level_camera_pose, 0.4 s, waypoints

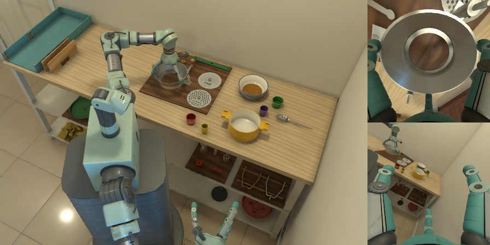R 93 1024 446, 30 10 95, 95 3 -31, 142, tips 0 -82 147, 71 41 147, -71 41 147. L -95 1292 1377, 0 100 0, 57 1 -82, 142, tips 0 97 136, 84 -49 136, -83 -48 137. Base. Camera 1421, -1 78 62, 100 2 0
R523756361530510595595503469142t500500500i500500500m500500500 L476823594500600500557501418142t500500500i500500500m500500500 B500500500

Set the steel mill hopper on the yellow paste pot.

R524756361530510595595503469142 L499811576500600500558501418142t500480509i473516512m525515511
